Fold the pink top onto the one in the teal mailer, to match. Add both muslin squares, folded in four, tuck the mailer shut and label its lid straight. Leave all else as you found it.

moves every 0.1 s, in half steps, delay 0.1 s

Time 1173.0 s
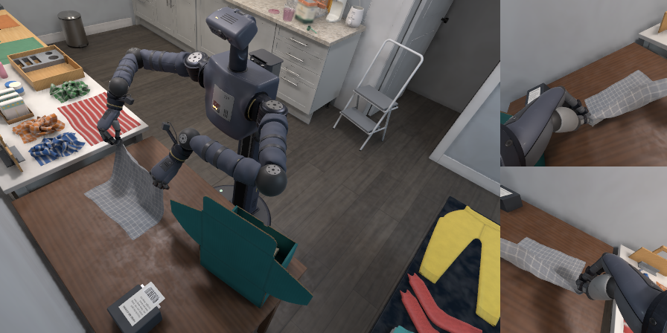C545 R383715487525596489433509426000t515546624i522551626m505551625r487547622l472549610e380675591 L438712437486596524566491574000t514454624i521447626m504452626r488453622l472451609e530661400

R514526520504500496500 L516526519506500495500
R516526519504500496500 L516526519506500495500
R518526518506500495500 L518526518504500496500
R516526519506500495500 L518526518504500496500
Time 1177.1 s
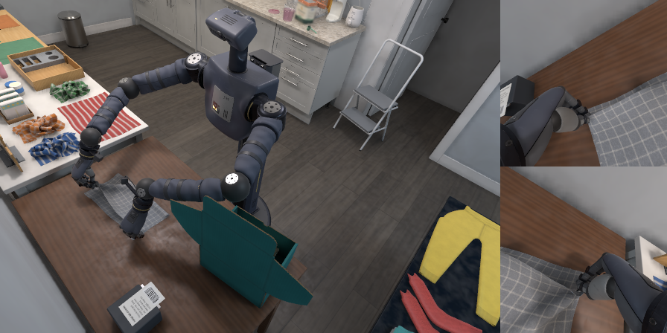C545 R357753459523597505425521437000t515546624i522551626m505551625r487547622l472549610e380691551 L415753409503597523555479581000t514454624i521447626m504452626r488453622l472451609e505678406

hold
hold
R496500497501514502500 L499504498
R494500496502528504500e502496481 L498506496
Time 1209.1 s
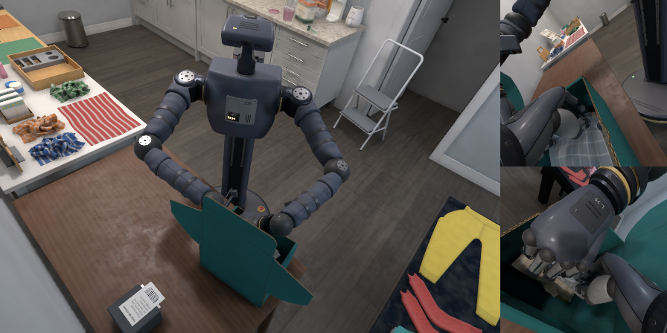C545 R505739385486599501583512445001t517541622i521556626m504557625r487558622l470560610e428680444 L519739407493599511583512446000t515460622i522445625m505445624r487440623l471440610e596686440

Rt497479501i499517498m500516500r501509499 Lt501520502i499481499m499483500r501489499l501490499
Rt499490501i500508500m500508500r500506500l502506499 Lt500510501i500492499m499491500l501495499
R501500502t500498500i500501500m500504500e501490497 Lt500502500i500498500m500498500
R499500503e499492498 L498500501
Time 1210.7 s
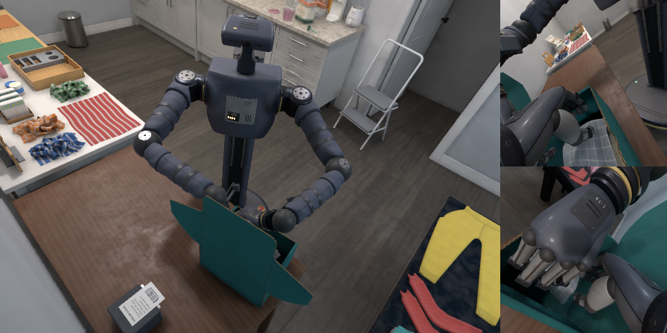C545 R504730385482598503582517446031t515524624i521570625m504570625r487571622l473572609e428675443 L519730408489598513582517446031t515476624i521430625m504430625r488429622l472427609e597684440

R512440496493500495500 L511440499493500495500e514460497
R513440498493500495500 L513440498492500493500
R513440498493500495500 L513440498492500493500
R511442499493500495500e494472501 L510442497493500495500
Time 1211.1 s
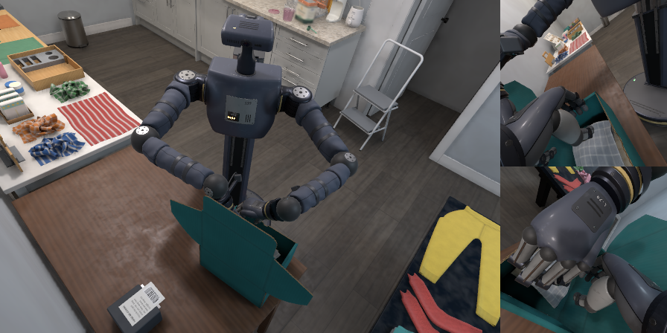C545 R507717385486599498583510445031t515524624i521570625m504570625r487571622l473572609e428670443 L521717407493599508583511445031t515476624i521430625m504430625r488429622l472427609e599677440

R506460499496500496500e497478499 L508460498496500496500
hold
R500500500500500500500 L500500500
hold
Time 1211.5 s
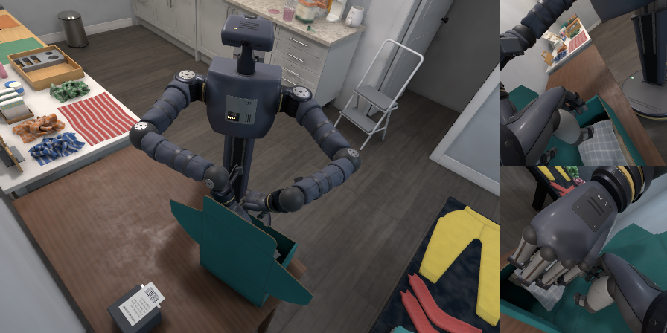C545 R508711384488599495583507445031t515524624i521570625m504570625r487571622l473572609e427666443 L523711407495600505583507445031t515476624i521430625m504430625r488429622l472427609e601672440

R498498501t500502500i500499500m500498500r500497500l500498500 L500498500500498500500t500499500i500502500m500501500r500503500l500503500
R487476513499498498500t500504500i500496500m500496500r500494500l500496500 L506480508504490503500t500496500i500504500m500504500r500506500l500505500
R475448531500496496500m500496500l500495500 L514454515506478504500i500504500l500505500
R467434541502494495500t500503500i500496500m500496500r500494500l500495500 L517440521507472505500t500497500i500504500m500504500r500506500l500505500
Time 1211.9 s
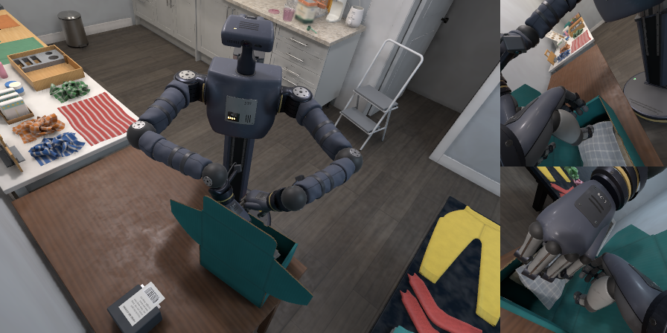C545 R506705387490599495584506446025t515527624i521567625m504566625r487566622l473569609e423664444 L524706408493600508587509452025t515473624i521433625m504433625r488434622l472432609e604671441

R466432544502492495500t500503500i500496500m500496500r500494500l500495500 L518438522508470507500t500497500i500504500m500504500r500506500l500505500e548476529
R465430542500492496500t500503500i500496500m500496500r500494500l500495500 L519440520510470506500t499497500i500504500m500504500r500506500l500505500
R466432539502494495500t500503500i500496500m500496500r500494500l500495500 L520440517510470506500t499497500i500505500m500504500r500506499l500505500
R460444540503494496500t500503500i500496500m500496500r500494500l500495500e456476524 L513454516510468506500t500497500i500505500m500504500r500506499l500505500
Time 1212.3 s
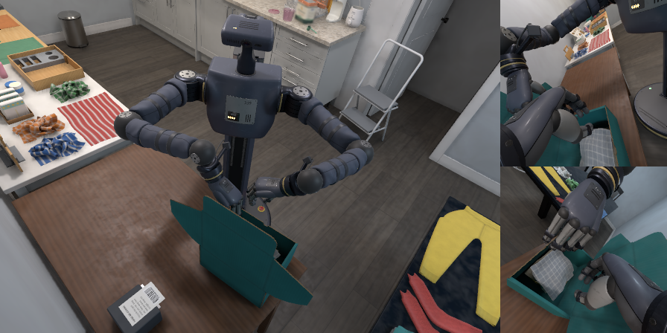C545 R498690396494600494587502450017t515530624i521562625m504562625r487559622l472563609e412659449 L528693412487598512595516474017t515470624i521438625m504438625r488441622l472438609e614666448

R452458542503492496500t500504500i500496500m500496500r500494500l500494500e450484530 L505472515510468506500t500497500i500505500m500504500r500506500l500505500
R447464542502492495500t500504500i500496500m500496500r500494499l500494500e447496533 L503480514512466505500t500496500i500505500m500504500l500505500
R447466542501494493500t500504500i500496500m500495500l500494500e448500535 L502480513512466505500t500496500i500505500m500504500r500504500l500505500
R447468542502494495500t500504500i500495500m500495500e448496540 L502482513510466506500t500496500i500505500m500504500l500505500
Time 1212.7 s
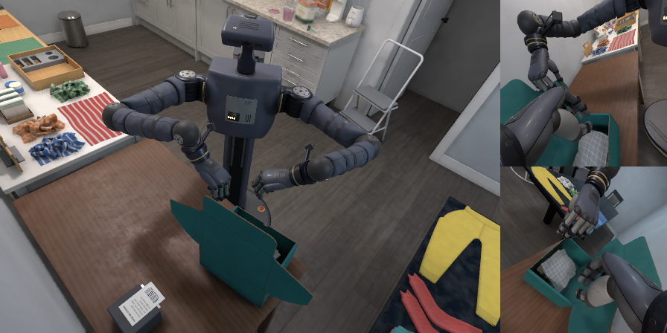C545 R488682405499600495589499455008t515534624i521557625m504557625r487552621l472555610e401657456 L529687415479597515598521500007t515466624i521445626m504443625r488447622l472444609e621664454

R447466542502492495500t500504500i500495500m500495500 L503484514511466508500t500496500i500505500m500504500l500503500
R449464541502492495500t500504500i500495500m500496500 L504482516511466508500t500496500m500504500
R449464541502492495500t500504500i500496500m500497500 L503480514510466506500t500496500m500504500
R447468542502492495500t500504500 L501482515510464506500t500496500
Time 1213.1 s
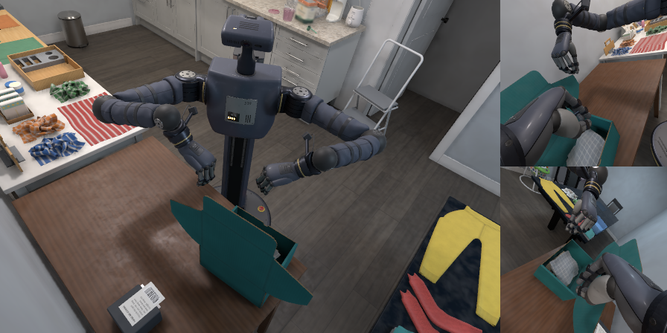C545 R477674415503600495592495460000t515539624i521552626m504551625r487551621l472553609e391657465 L529683418470594516593525527000t515462624i521449626m504448625r488449621l472447609e627664461

R447466542502492495500t500504500 L501482515510464506500t500496500
R449466541502492495500t500504499i500496499m500499500 L502482517510466506500t500498499i500502499
R451466540502494495500t501509497i499494498m500498499 L503482514510468506500t501493497i499505498m500502499e521482532
R467478528503496496500t501510496i499493497m500497499 L503486510507478505500t501489496i499507497m500503499
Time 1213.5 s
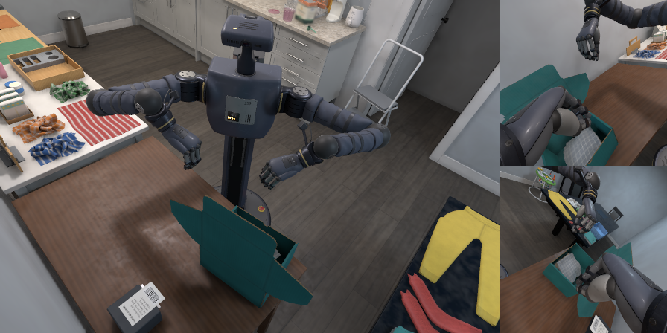C545 R467668423507600496593492465000t515541624i521551626m504550625r487551621l472553609e385657472 L529680421463592514583526549000t515460624i521449626m505449625r488449621l472447609e631662467

R488492511t500503499i500497499m500499500 L500494504504490503500t501494498i499504498m500501499
Rt501503499 Lt501497499i500503499m499500500
hold
hold
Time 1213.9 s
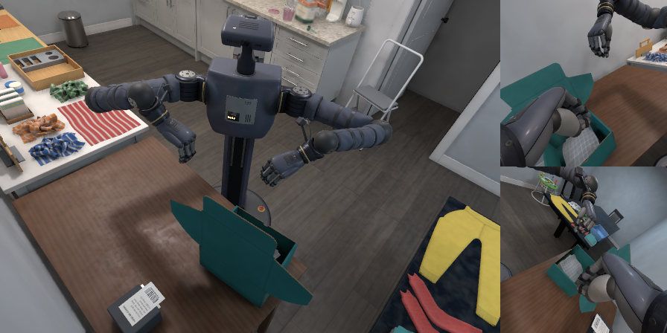C545 R464666425508600497594491466000t515541624i522551626m504549625r487551621l472553609e382657476 L529678422460591514579526556000t515459624i521449626m504450625r488449621l472447609e633660470

R498498501
Lm501500500
L501500502
hold
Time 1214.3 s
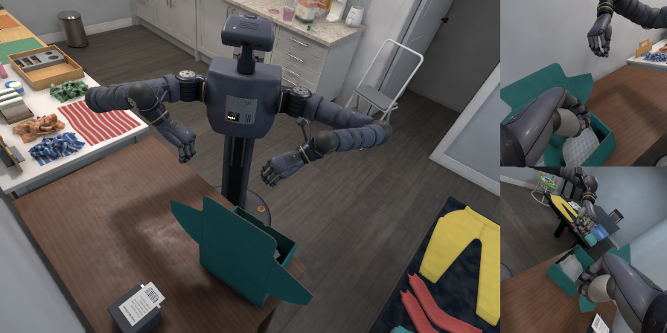C545 R464666425508600497594491466000t515541624i522551626m504549625r487551621l472553609e382657476 L529678422460591514579526556000t515459624i521449626m504450625r488449621l472447609e633660470

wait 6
Lt500498499i500503499
hold
hold
Lt501497500i499503499
hold
hold
hold
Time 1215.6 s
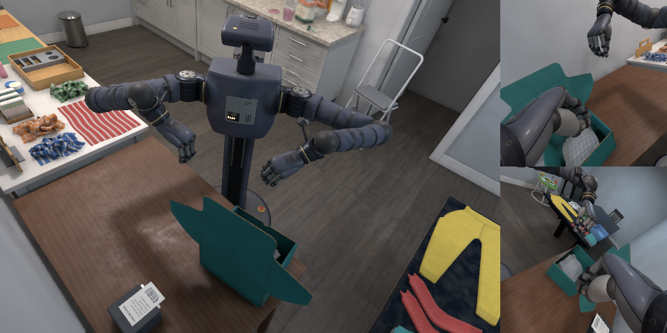C545 R464666425508600497594491466000t515541624i522551626m504549625r487551621l472553609e382657476 L529678422460591514579526556000t515459624i521449626m504450625r488449621l472447609e633660470

hold
B500500504
B499500512
B497500522
R503500501 B496500532
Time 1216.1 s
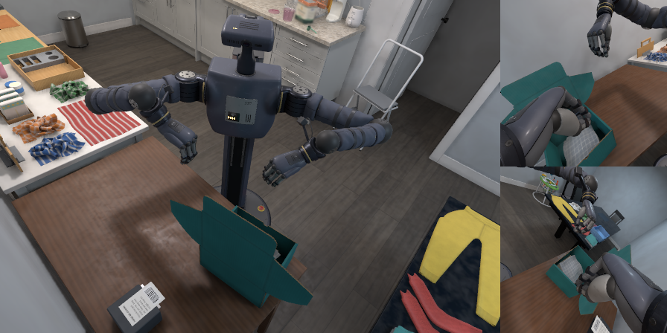C545 R466666424508600497594491468000t515541624i522551626m504549625r487551621l472553609e383657474 L531678423460591513578526557000t515459624i521449626m504450625r488449621l472447609e634660472

R505500502 B495500541
B495500548
L503500501 B494500555
B493500562
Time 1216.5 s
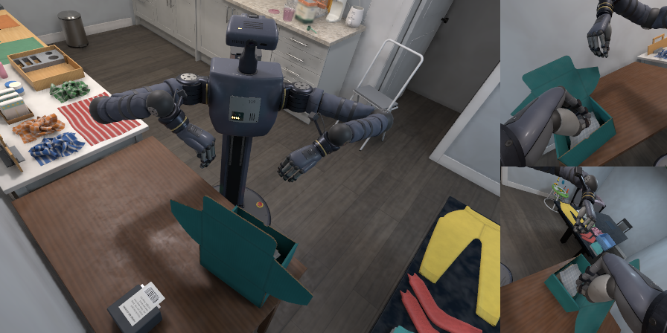C545 R484666422509600499598491482000t515541624i522551626m504549625r487551621l472553609e394657458 L548678430458591507568526568000t515459624i521449626m504450625r488449621l472447609e643660495

R501498502 B492500568
B492499573
R501498502498498501500 B491499577
L503500501 B491499579
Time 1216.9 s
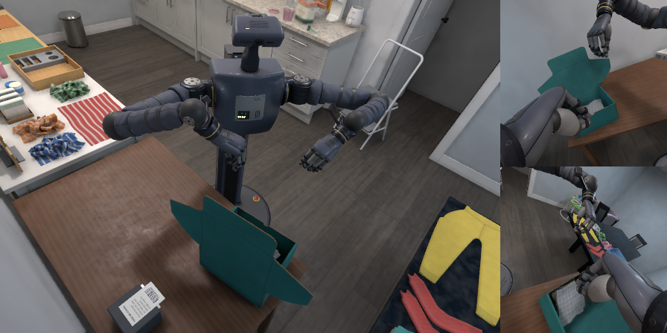C545 R509666423508600500600492505000t515541624i522551626m504549625r487551621l472553609e414657438 L570678445458591497552526582000t515459624i521449626m504450625r488449621l472447609e648660529

B491499581
B491499582
R501500502 B490499581
B491499579
